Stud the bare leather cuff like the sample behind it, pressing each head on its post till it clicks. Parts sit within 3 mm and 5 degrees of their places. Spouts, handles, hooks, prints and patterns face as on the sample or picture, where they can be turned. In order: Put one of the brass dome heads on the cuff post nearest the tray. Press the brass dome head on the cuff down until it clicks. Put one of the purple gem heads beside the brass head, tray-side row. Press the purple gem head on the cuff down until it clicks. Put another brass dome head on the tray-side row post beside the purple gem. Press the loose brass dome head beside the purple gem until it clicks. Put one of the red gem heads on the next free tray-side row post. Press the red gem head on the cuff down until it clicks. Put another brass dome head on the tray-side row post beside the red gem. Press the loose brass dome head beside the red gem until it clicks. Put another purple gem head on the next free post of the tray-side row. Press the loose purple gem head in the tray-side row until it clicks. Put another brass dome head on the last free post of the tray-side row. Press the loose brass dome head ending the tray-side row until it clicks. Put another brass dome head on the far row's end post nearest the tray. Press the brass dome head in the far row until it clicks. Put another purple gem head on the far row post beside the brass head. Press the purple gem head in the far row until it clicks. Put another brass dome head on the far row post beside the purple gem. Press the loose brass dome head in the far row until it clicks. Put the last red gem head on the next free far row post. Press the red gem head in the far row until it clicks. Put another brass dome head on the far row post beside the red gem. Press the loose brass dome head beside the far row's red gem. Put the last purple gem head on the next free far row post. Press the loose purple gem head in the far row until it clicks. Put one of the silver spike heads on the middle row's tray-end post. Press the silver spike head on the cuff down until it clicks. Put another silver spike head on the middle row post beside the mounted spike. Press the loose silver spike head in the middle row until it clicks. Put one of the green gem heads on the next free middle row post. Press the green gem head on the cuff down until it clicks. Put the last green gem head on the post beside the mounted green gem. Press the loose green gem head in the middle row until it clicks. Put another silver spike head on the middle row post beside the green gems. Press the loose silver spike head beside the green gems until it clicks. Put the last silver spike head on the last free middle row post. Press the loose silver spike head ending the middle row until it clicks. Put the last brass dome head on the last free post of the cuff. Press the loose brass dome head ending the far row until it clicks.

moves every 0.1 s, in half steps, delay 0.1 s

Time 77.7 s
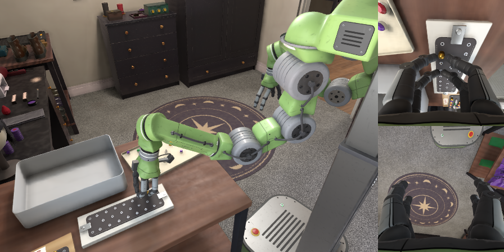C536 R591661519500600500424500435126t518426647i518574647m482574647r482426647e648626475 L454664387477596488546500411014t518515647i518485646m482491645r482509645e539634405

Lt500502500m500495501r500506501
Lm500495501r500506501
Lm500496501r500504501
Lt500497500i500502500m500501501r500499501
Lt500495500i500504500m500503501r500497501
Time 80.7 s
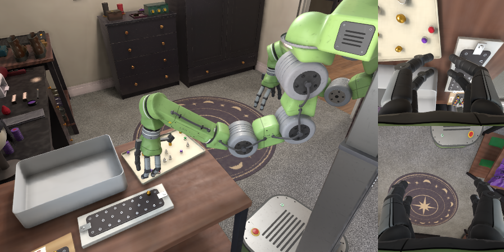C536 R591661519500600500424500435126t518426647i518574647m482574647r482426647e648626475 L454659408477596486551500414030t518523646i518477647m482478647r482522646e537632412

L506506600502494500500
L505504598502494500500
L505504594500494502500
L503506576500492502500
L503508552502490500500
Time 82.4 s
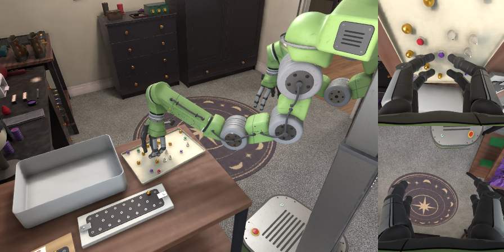C536 R591661519500600500424500435126t518426647i518574647m482574647r482426647e648626475 L454669439479597485559500420021t518518647i518481647m482481647r482519646e535635424

Lt500497500i500504500m500504500r500497500
L502500500m500504500r500496500
Lt500496501i500503501m500503501r500497501
Lt500499500i500501500m500501500r500499500
Lt500496499i500507498m500507498r500494498
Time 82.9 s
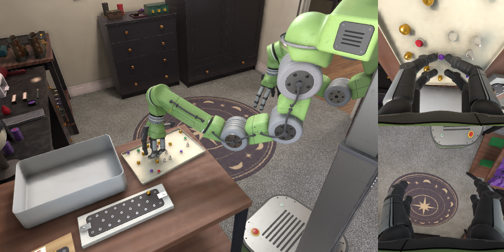C536 R591661519500600500424500435126t518426647i518574647m482574647r482426647e648626475 L454670439479597485559500420012t518514647i518486647m482486647r482515647e535636424

Lt500494498i500509497m500509497r500491497
Lt500494498i500509497
hold
Lt500494498m500503499
hold
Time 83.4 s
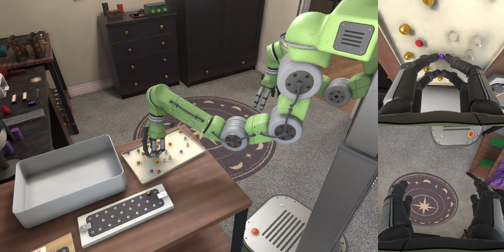C536 R591661519500600500424500435126t518426647i518574647m482574647r482426647e648626475 L454670439479597485559500420009t518513646i518488646m482494644r482507644e535636424

hold
hold
L502490500
L504478498
L501464486500502500500
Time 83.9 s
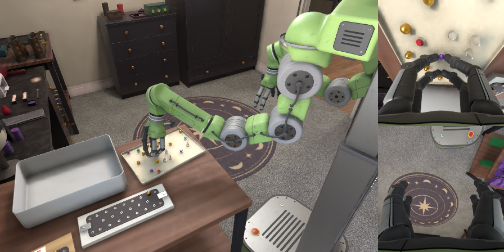C536 R591661519500600500424500435126t518426647i518574647m482574647r482426647e648626475 L454669439479597485559500420009t518513646i518488646m482494644r482507644e535635424

L499456470500504500500
L497468444500506500500
Re500502500 L494484422500506500500e507490469
L494492412500504500500
L494494412498504500500
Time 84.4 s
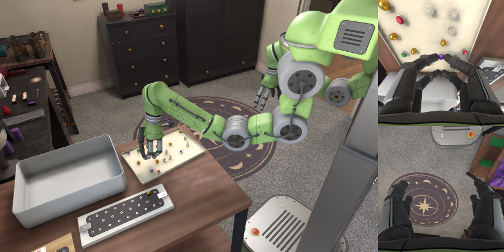C536 R591661519500600500424500435126t518426647i518574647m482574647r482426647e648626475 L453661428478597486556501417009t518513646i518488646m482494644r482507644e535632420

L494494412498506500500
L494492412500506500500
L494490412500506500500
L494490414498506500500
L492490412498506500500
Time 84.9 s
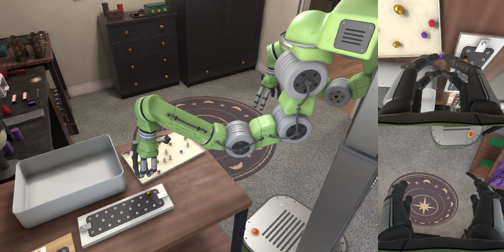C536 R591661519500600500424500435126t518426647i518574647m482574647r482426647e648626475 L451660404478597487552501414009t518513646i518488646m482494644r482507644e535631411

L488492417500506500500
L484500435500506502500
L484510455498508502500
L492508477498506500500
hold
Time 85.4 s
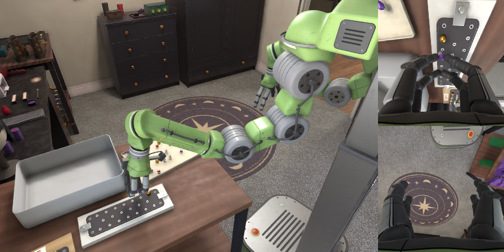C536 R591661519500600500424500435126t518426647i518574647m482574647r482426647e648626475 L447660384477597488545500411009t518513646i518488646m482494644r482507644e532630404

hold
L502496502
hold
hold
hold
L502514500
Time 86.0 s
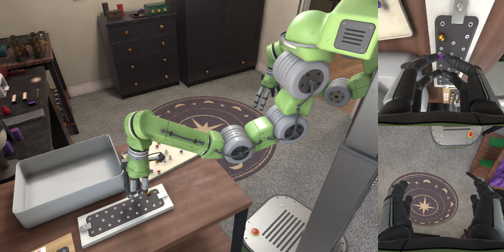C536 R591661519500600500424500435126t518426647i518574647m482574647r482426647e648626475 L447660383477597488545500411009t518513646i518488646m482494644r482507644e531630403

L504528500
L504526502
L502516500
L502508500
hold
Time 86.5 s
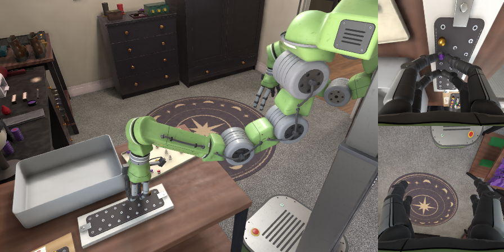C536 R591661519500600500424500435126t518426647i518574647m482574647r482426647e648626475 L447666383477597488545500411009t518513646i518488646m482494644r482507644e532632403

hold
hold
hold
L502498500t500497499i500504499m500501500r500499500
Lt501500500i500501500m500501500r500499500
L504496500t500501500i500499500m500499500r500501500
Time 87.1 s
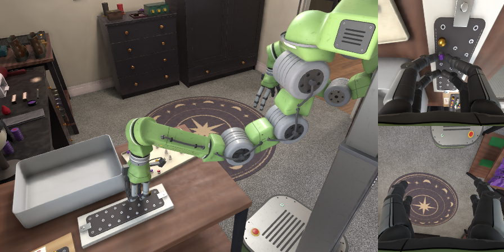C536 R591661519500600500424500435126t518426647i518574647m482574647r482426647e648626475 L447666383477597488545500411009t518513647i518488646m482494645r482508645e532633403

Lt500502500i500498500m500498500r500502500
L502488500t500502500i500498500m500497500r500503500
L502478500t500503500i500497500m500497500r500503500
L502482500t500502500m500495501r500504501
Lm500494501r500505501
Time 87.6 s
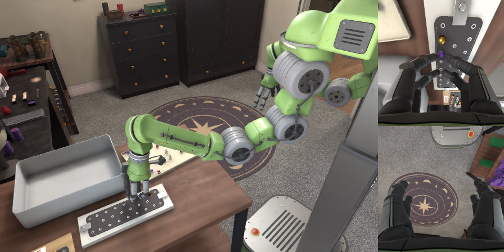C536 R591661519500600500424500435126t518426647i518574647m482574647r482426647e648626475 L447663383477597488545500411016t518516647i518485647m482491645r482511645e532632403

Lm500494502
Lr500504501
Lt500497500i500503500m500501501r500500501
Lt500495500i500505500m500504500r500497501
Lt500495500i500505500m500505500
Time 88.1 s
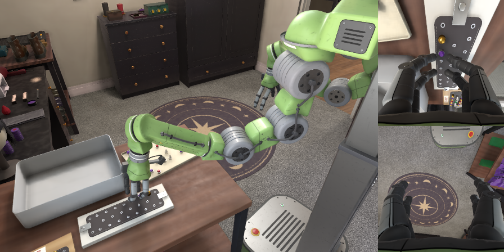C536 R591661519500600500424500435126t518426647i518574647m482574647r482426647e648626475 L447663383477597488545500411017t518516647i518484647m482485647r482516646e532631403

Lt500495500i500505500m500505500r500495500
Lt500495500i500505500m500505500r500495500
Lt500495500i500505500m500505500r500495500
Lt500495500i500506500m500505500r500495500
Lt500496500m500504500r500495500
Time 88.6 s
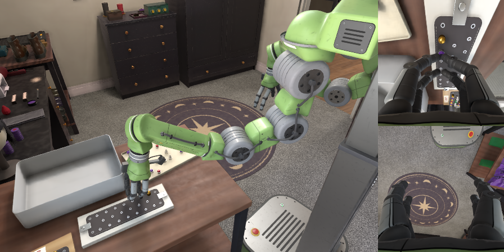C536 R591661519500600500424500435126t518426647i518574647m482574647r482426647e648626475 L447663383477597488545500411000t518507647i518492647m482493647r482509647e532631403

L504500502t500493497i500510496m500510496r500490496
L504514500t500484491i500523487m500523487r500477488
L502528500t500483491i500524487
L504544500t500489495i500517492m500516492r500485492
L504556500t500493498i500511496m500509497r500492497
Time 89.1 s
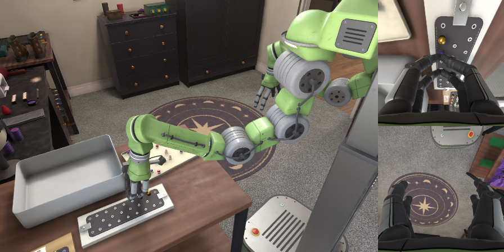C536 R591661519500600500424500435126t518426647i518574647m482574647r482426647e648626475 L447663384476596488545500411000t518505646i518493647m482495646r482506646e532632403

L502558500m500509496r500492496
L502558500i500511496r500491496
hold
hold
L500522502t501495499m500509496r500491496
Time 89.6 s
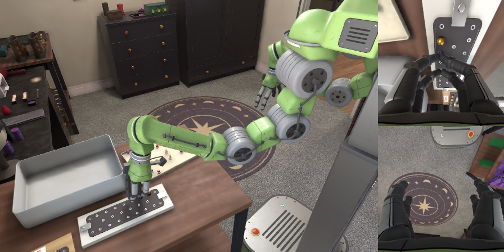C536 R592661519499600500424499435126t518426647i518574647m482574647r482426647e648626475 L447664383476596488545500411000t517504645i518491647m482495647r482506647e532632403

L500490504502502498500t501501500i500506497m500503497r500497497
L506472516500508500500t501511501i500495499m500491500r500508500
L513462529498514502500t501516500i500486500m500484500r500515500
L518472559500522502500t500516501i500485501m500484501r500515501
L514488583500526502500t500510500
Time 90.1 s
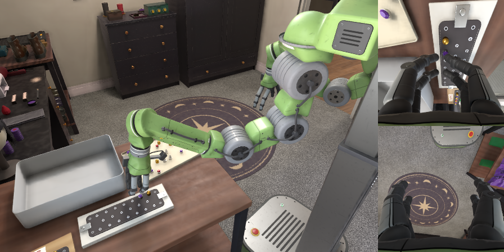C536 R591661519500600500424500435126t518426647i518574647m482574647r482426647e647626475 L448659388476597490538500408015t518516646i518485646m482485646r482515646e532631404

L503500594500528500500t500504500i500495500
L493506595500530500500
L491504595502530500500
L493502595502530500500
L493502597500530500500
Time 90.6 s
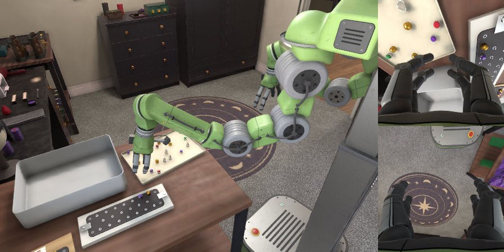C536 R591661519500600500424500435126t518426647i518574647m482574647r482426647e648626475 L447660414475597497512500401029t518523647i518478647m482477647r482522647e534631412

L495502597500530502500
L495502597502530502500
L493502595502530500500
L493502595502530500500
L495502593502530500500
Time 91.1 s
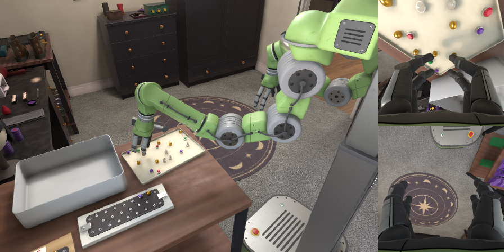C536 R591661519500600500424500435126t518426647i518574647m482574647r482426647e648626475 L444661441475597504483500401029t518523647i518477647m482477647r482523647e530630420

L497506575500532502500
L499508554500530502500
L503506528502518500500
hold
hold
